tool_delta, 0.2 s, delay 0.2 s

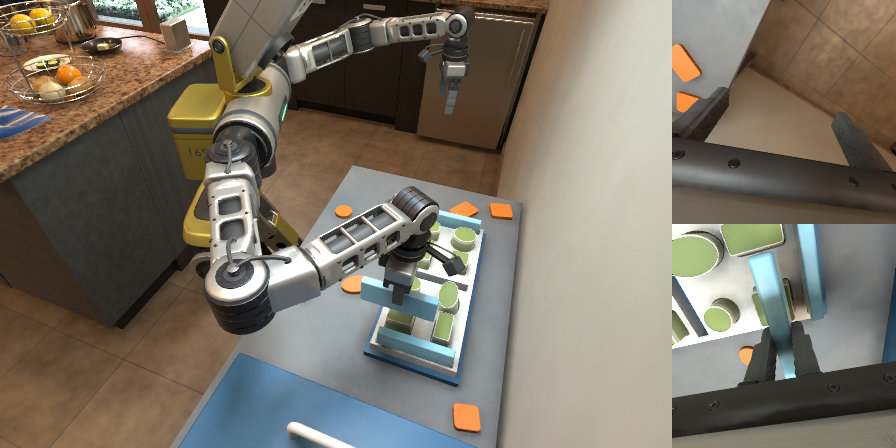R 119 627 484, -1 100 0, -38 -1 -93, 17. L 313 535 1105, 0 100 0, 4 0 100, 110. Base. Camera 767, 0 68 74, 100 0 0

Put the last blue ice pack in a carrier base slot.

R538389505500500500483 L500500500 B500500500
